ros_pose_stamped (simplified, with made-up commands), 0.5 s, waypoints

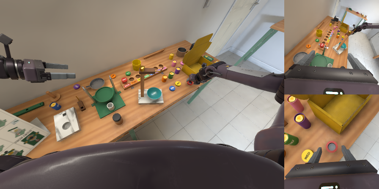R 632 -442 55, 48 -13 -86, -26 -97 0, 66. L 449 307 367, 48 -70 -53, -72 -66 22, 110. Base. Camera 125 -3 657, 54 -2 -84, -4 -100 0
right_pose: {position: {x: 0.6320, y: -0.4424, z: 0.0551}, orientation: {x: 0.957, y: -0.127, z: 0.257, w: 0.036}}
right_gripper: {position: 0.0662}
left_pose: {position: {x: 0.4486, y: 0.3071, z: 0.3672}, orientation: {x: 0.822, y: -0.302, z: 0.396, w: 0.278}}
left_gripper: {position: 0.1100}
base: {forward: 0.0000, left: 0.0000, turn_left: 0.000}

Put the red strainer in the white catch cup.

right_pose: {position: {x: 0.6449, y: -0.4460, z: 0.0209}, orientation: {x: 0.958, y: -0.128, z: 0.256, w: 0.032}}
left_pose: {position: {x: 0.4490, y: 0.3071, z: 0.3671}, orientation: {x: 0.821, y: -0.302, z: 0.396, w: 0.278}}
base: {forward: 0.0001, left: -0.0002, turn_left: 0.000}
